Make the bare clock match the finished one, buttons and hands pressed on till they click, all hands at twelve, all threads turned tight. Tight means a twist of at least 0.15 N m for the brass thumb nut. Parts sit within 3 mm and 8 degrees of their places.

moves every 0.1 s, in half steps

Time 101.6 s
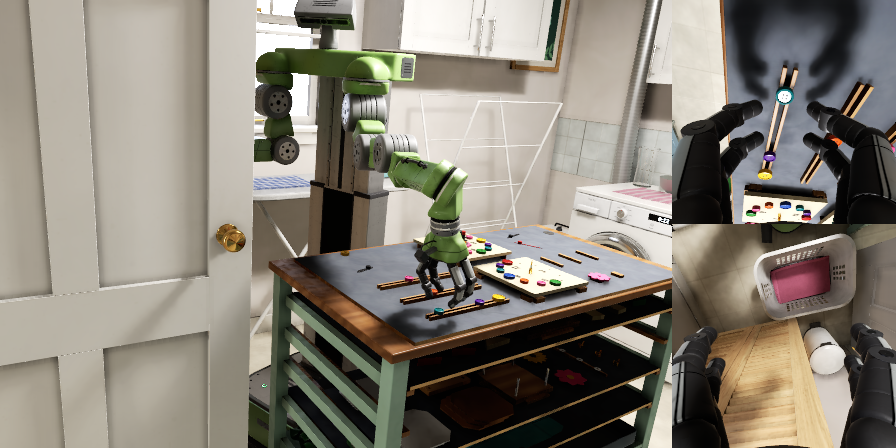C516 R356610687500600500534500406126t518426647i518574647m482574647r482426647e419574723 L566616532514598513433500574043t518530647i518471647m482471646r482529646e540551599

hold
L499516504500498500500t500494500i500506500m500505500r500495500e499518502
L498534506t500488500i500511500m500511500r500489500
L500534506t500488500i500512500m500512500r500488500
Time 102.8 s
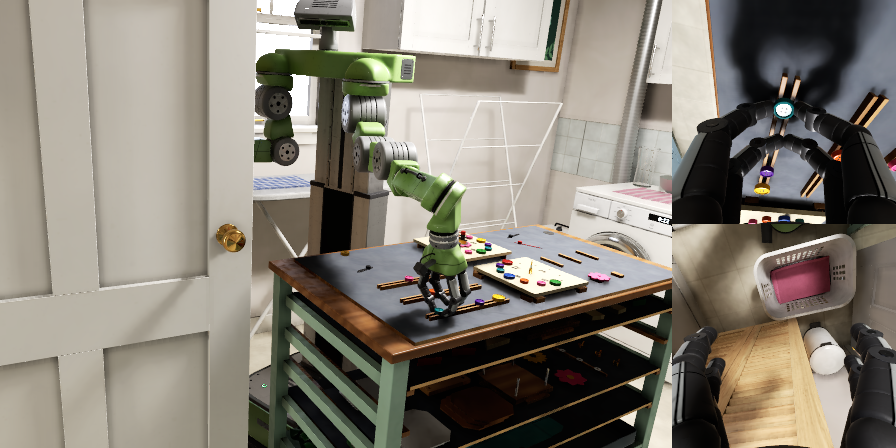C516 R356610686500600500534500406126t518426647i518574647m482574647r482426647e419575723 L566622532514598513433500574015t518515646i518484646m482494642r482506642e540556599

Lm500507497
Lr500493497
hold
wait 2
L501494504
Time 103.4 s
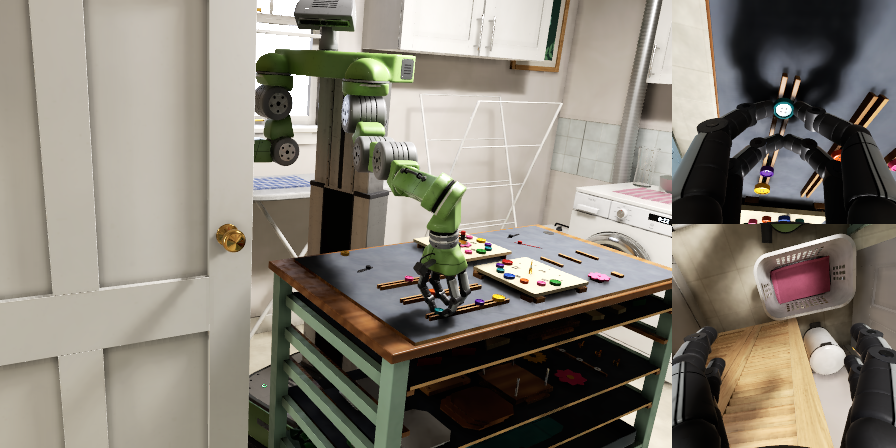C516 R356610686500600500534500406126t518426647i518574647m482574647r482426647e419575723 L566622532514598513433500574015t518515646i518484646m482494642r482506642e540556599

L501488504
L499484504
L499480504
L499474504
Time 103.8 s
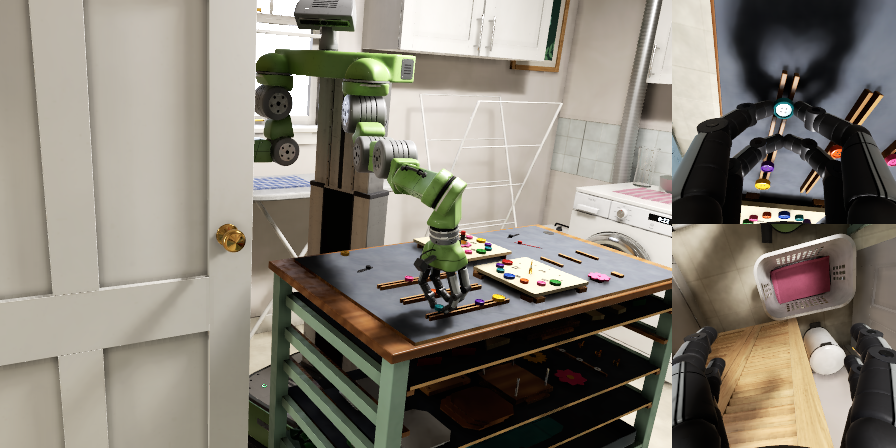C516 R356610686500600500534500406126t518426647i518574647m482574647r482426647e419575723 L566620532514598513433500574015t518515646i518484646m482494642r482506642e540555599

L501468504
L501472504
L501482504
hold
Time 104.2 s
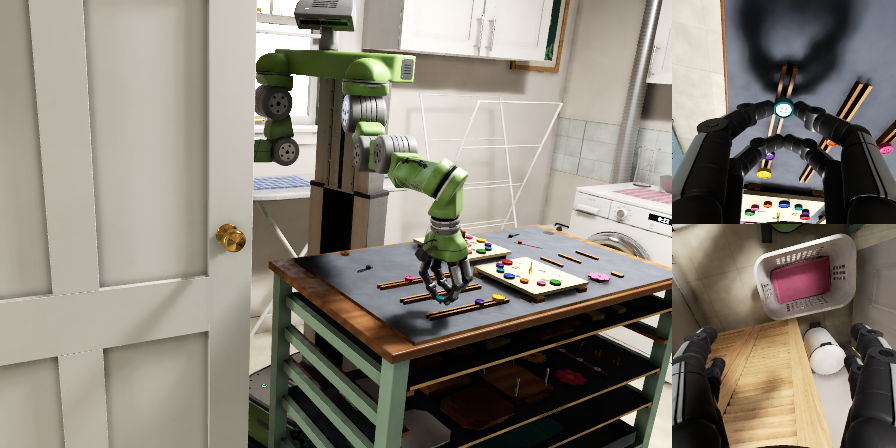C516 R356610687500600500534500406126t518426647i518574647m482574647r482426647e419575723 L566615532514598513433500574015t518515646i518484646m482494642r482506642e540552600

hold
hold
B496502498
B484507493
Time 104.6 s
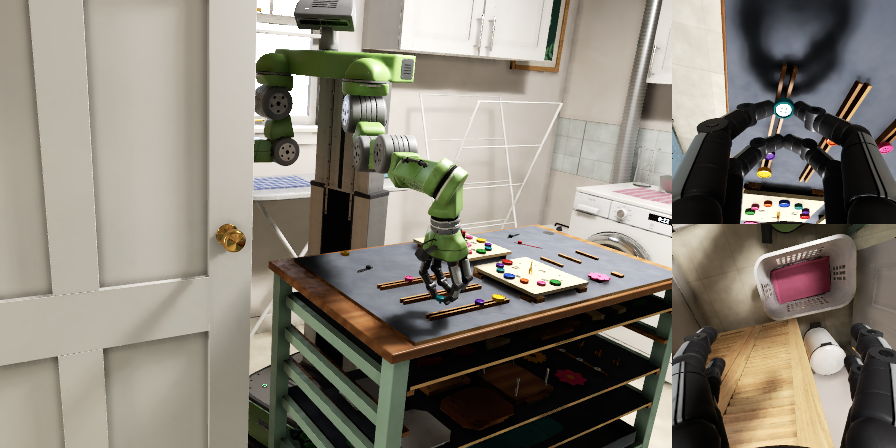C516 R357611687500600500534500406126t518426647i518574647m482574647r482426647e420575723 L566615532514598513433500574015t518515646i518484646m482494642r482506642e540552600

B470513487
B462517483
B464517484
B474512489
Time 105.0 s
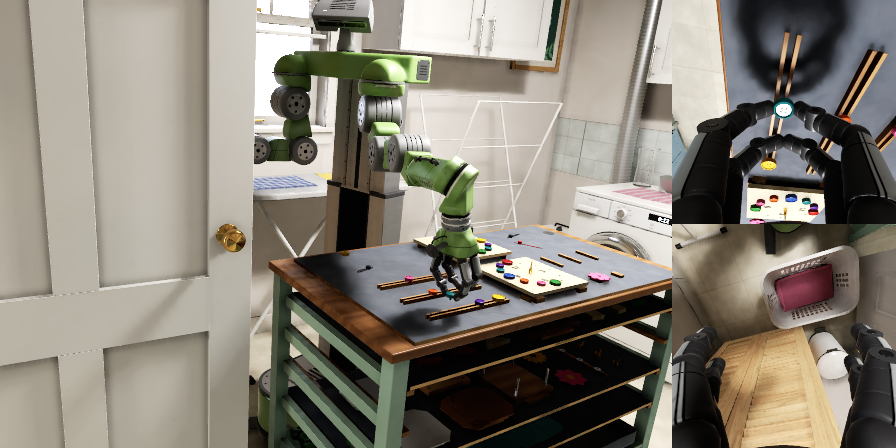C516 R372609701499600499529500404126t518426647i518574647m482574647r482426647e434574733 L574614537514598512436500577015t518515646i518484646m482494642r482506642e549552604

hold
hold
hold
hold
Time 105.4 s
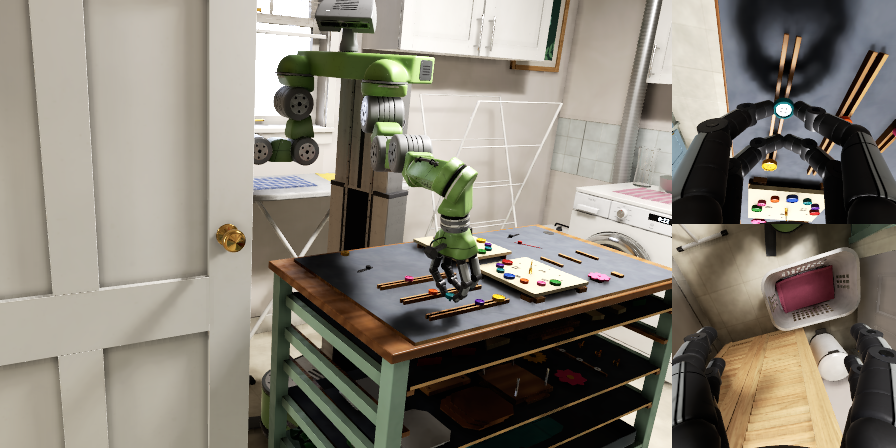C516 R370611701500600500529500404126t518426647i518574647m482574647r482426647e436575734 L571615536515598512437500577015t518515646i518484646m482494642r482506642e550552605

hold
hold
hold
hold
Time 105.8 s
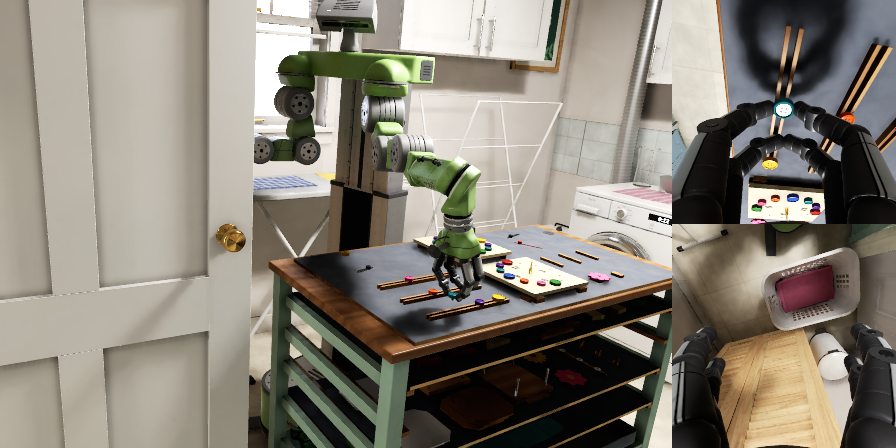C516 R372610702499600500529500404126t518426647i518574647m482574647r482426647e436575734 L574615537514598512436500577015t518515646i518484646m482494642r482506642e550552605

L492498499
hold
L499496504
L525488519e511512510
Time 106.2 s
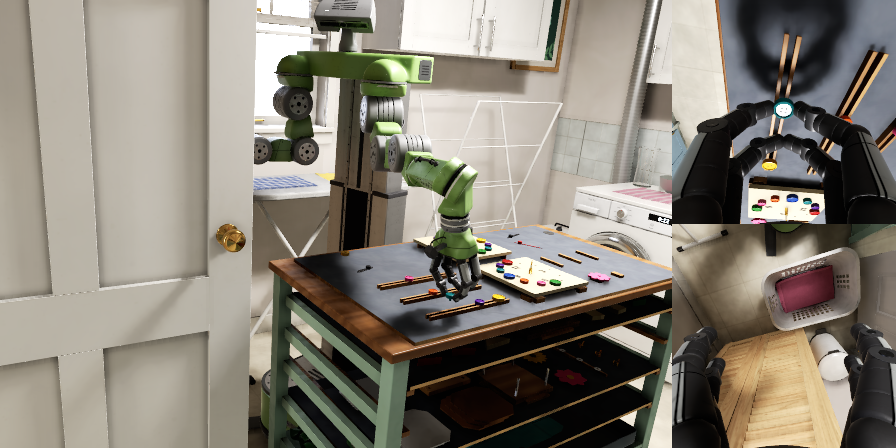C516 R371611701500600500529500404126t518426647i518574647m482574647r482426647e436575734 L573614536515598512437500577015t518515646i518484646m482494642r482506642e550552605

L552480533e522528522
L578480549e534534531
L596488559500498500500e542528536
L604494566e546522539
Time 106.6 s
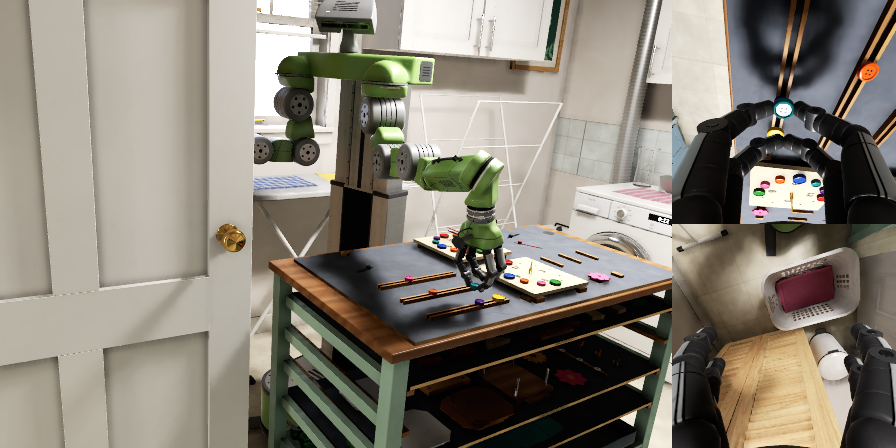C516 R372610701500600500529500404126t518426647i518574647m482574647r482426647e436575734 L590612546515598512436500577015t518515646i518484646m482494642r482506642e557558611

L604498566500496500500e546520537
Re498498499 L604498566e548520532
Re500496500 L607498565e549518530
Re500494500 L607498565503498499500e550512528
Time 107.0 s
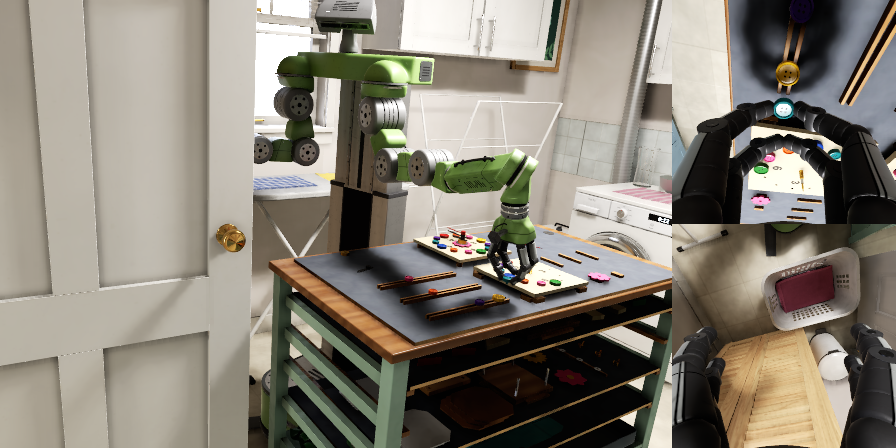C516 R371610701500600500529500404126t518426647i518574647m482574647r482426647e436574734 L612612559514598512435500576015t518515646i518484646m482494642r482506642e567562619

Re500494500 L607498565501496498500e550508526
Re500494500 L606498567e550506526
L604498566500498500500e553504525
L605498564
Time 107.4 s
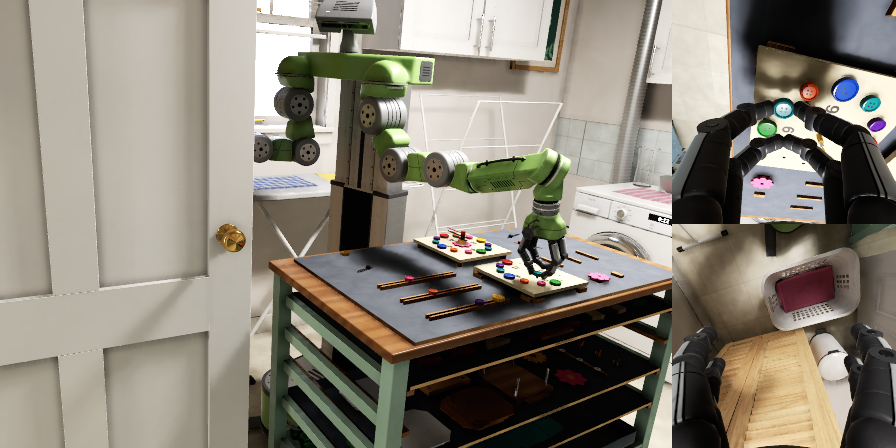C516 R371610701500600500529500404126t518426647i518574647m482574647r482426647e436573734 L634612573514598513433500574015t518515646i518484646m482494642r482506642e578563625

L603498564501498498500
L587504554
L564510541
L536508525
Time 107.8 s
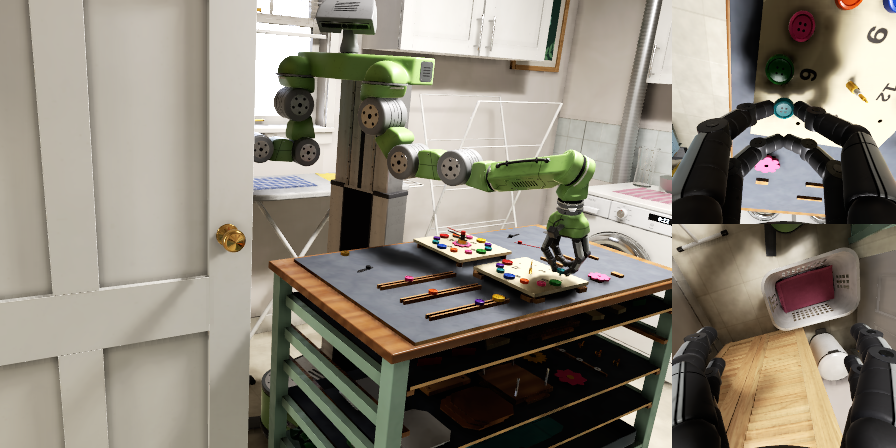C516 R372610701500600500529500404126t518426647i518574647m482574647r482426647e436574734 L651613582514598513433500574015t518515646i518484646m482494642r482506642e588562628

hold
hold
hold
L499504502497500501500
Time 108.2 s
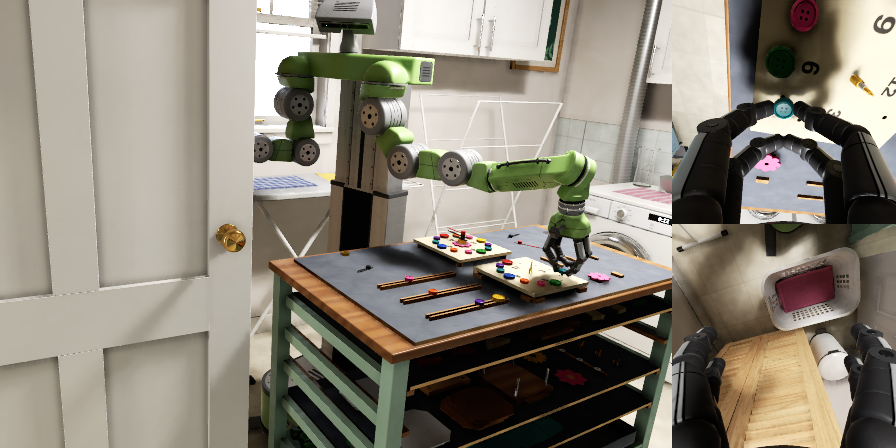C516 R371611701500600500529500404126t518426647i518574647m482574647r482426647e436574734 L651613583514598513433500574015t518515646i518484646m482494642r482506642e588563629

L501510503497500503500
L501512503
L501506503
L499504502
